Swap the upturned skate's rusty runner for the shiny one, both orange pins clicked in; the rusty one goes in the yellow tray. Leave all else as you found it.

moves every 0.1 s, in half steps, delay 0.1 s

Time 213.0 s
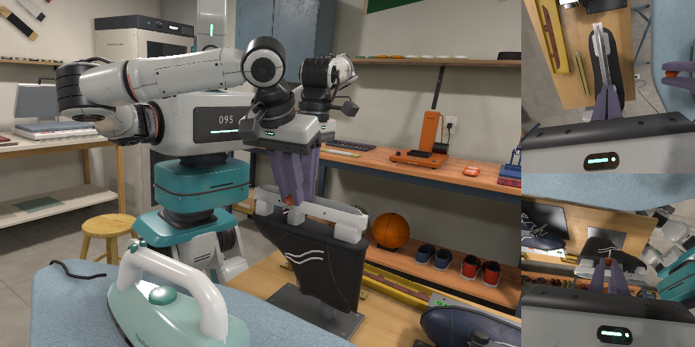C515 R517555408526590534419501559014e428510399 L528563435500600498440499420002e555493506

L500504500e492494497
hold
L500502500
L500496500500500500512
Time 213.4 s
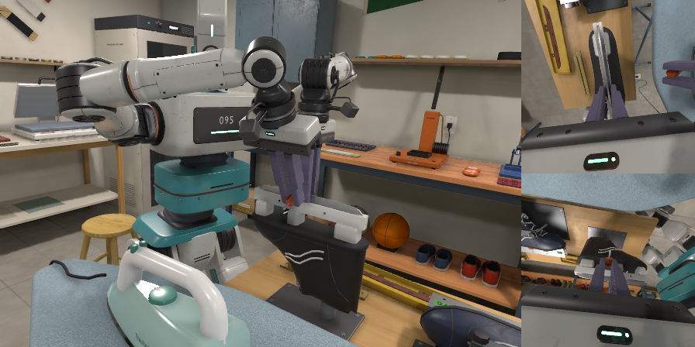C515 R517555408526590535419501559014e428510399 L528564435501600499440500420014e554492506

L502470504500498500500
R502500504 L506446512500498503500
R518502520495500504500 L528454540
R536502538486500510500 L550476568
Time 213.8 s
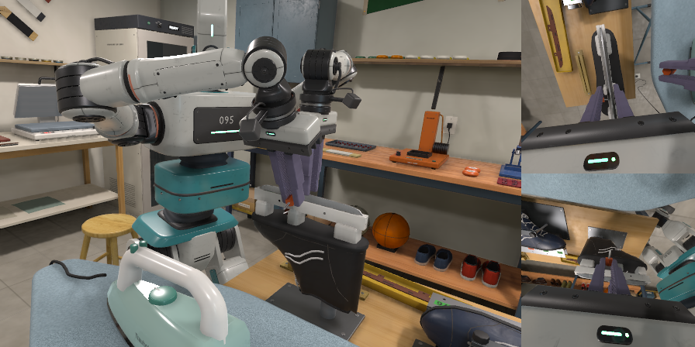C515 R518555408526590535419501559014e428510399 L529558436500600500441500419026e554490508

R554502556481500513500 L563490584e548490584
R561502566478500516500 L563494587e543492587
R563504567477500515500 L560496585
R563504567477500515500 L560496585
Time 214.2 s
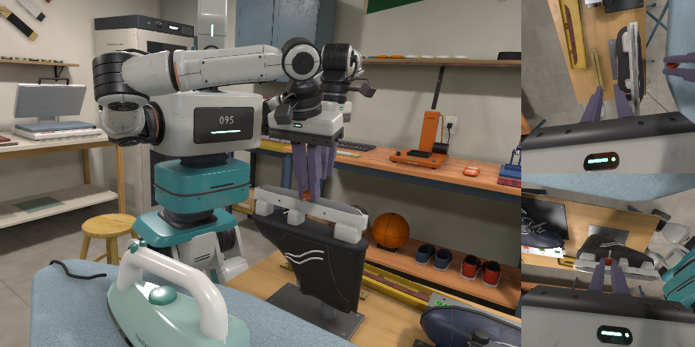C515 R528556420516596523419500559014e443504405 L541554453500600499441499419026e564488526

R563504567477502515500 L560496585
R559508565478500514500 L561496586e524516586
R545528550483500513500 L561496586e517516586
R531550529489500509500 L558496581
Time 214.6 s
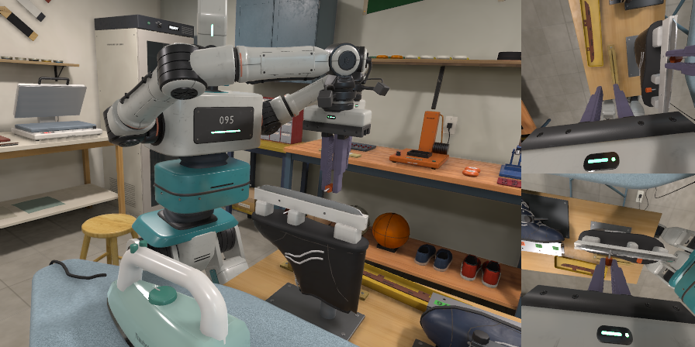C515 R542557434504600506419500559014e465499422 L555553472499600499441499419026e572492546

R513558512 L550498568
R500554500498500499500 L540498554
R498530496 L521498530
R498508499 L506498509
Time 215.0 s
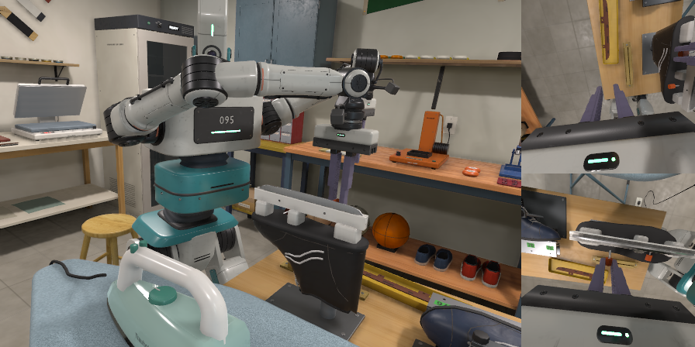C515 R546568438500600500419500559014e472503426 L566553488499600499441499419026e575497562

R498500499
hold
hold
hold
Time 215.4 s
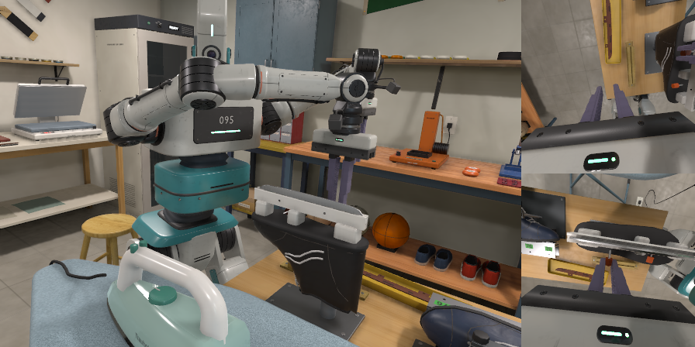C515 R546570438500600500419500559014e471504426 L567552489500600500441499419026e575498563

R493500490
R485500480499500502500e487492491
R480500476
R482498477499500502500
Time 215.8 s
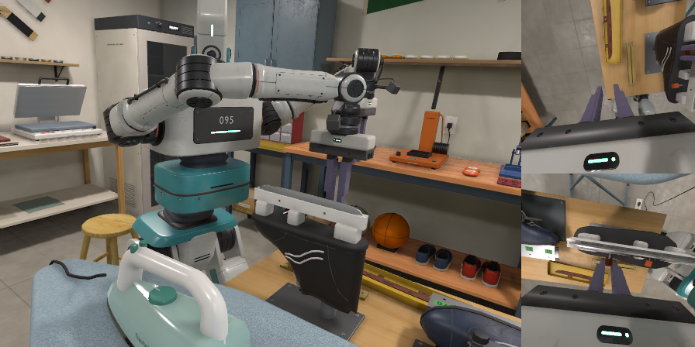C515 R544570435500600500419500559014e470503425 L567552489500600500441499419026e575498563

R485500480
hold
hold
R486498478495502504500
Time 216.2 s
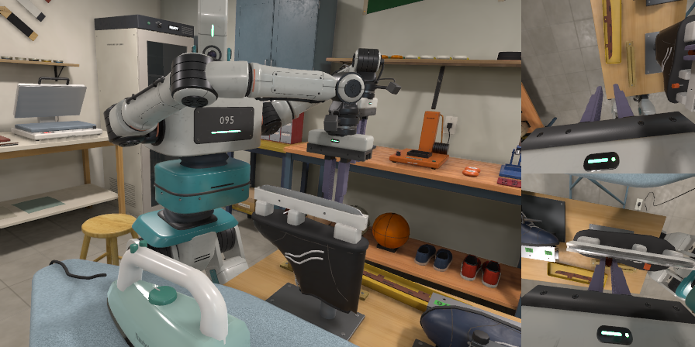C515 R543570434500600500419500558014e468503423 L567552489499600500441499419026e575498563

R478498469494502505500
R474498461493502507500
R468498455490502507500
R469498453 L495498494
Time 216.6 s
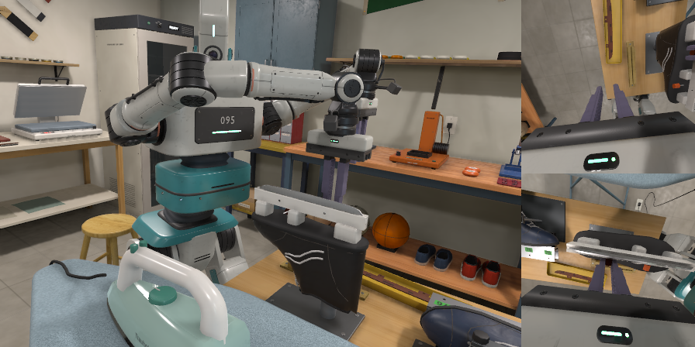C515 R542570433500600500418500558014e467503422 L568553490499600499441499419026e575498563

R472498460
hold
hold
R479498470493504507500
R487498481495504507500
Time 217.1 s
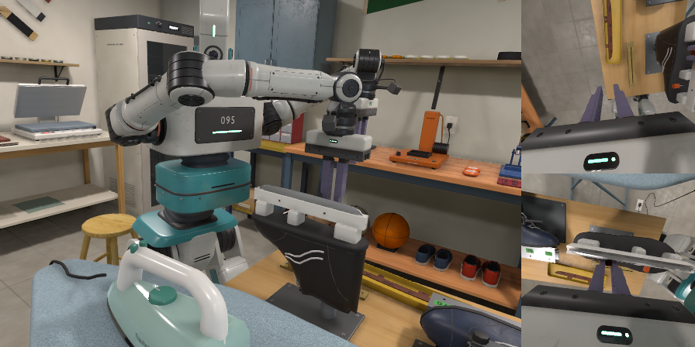C515 R542570433501600500418501558014e466502421 L568553489499600499441499419026e575498563

R497498493497502505500 L497498498
R502498501499502502500
R503498502
hold
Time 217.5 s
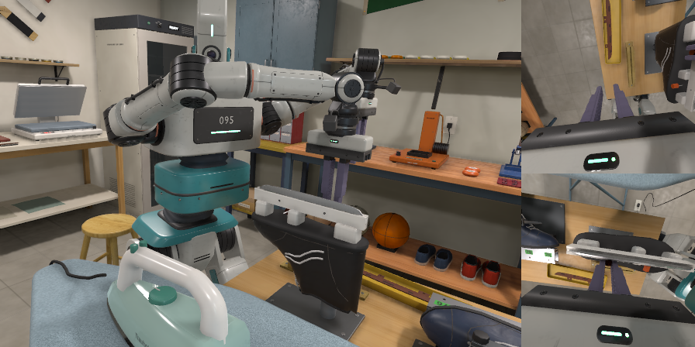C515 R542570433500600500419500559014e467503422 L567552488500600500441499420026e575498562

R504498505 L500500503
hold
R504498505
R502498501 L500500500
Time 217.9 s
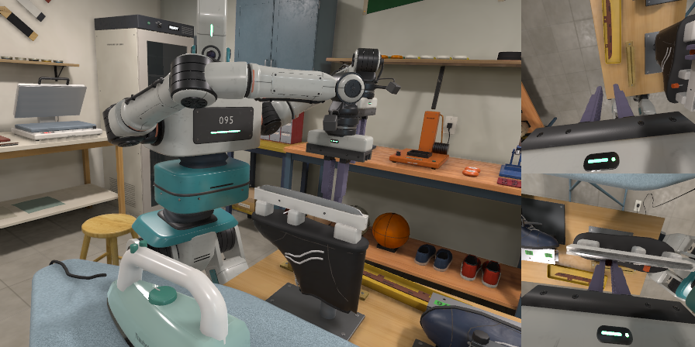C515 R542570433499600500419500559014e468503423 L567552489500600500441499419026e575498563

R500498500501500498512
hold
hold
hold
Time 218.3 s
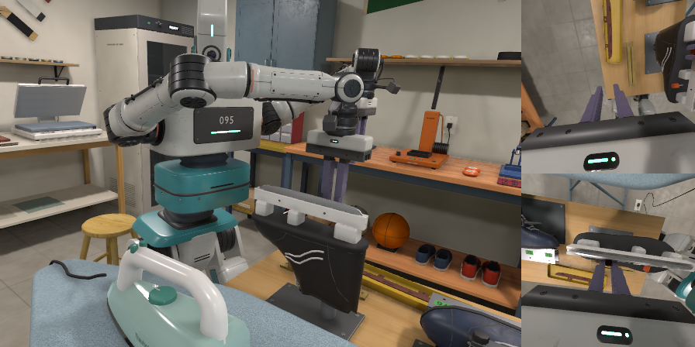C515 R542570433500600500419500559016e467503422 L567552489500600500441499419026e575498563

hold
hold
R500496503500500500508
R500476510
R495458524
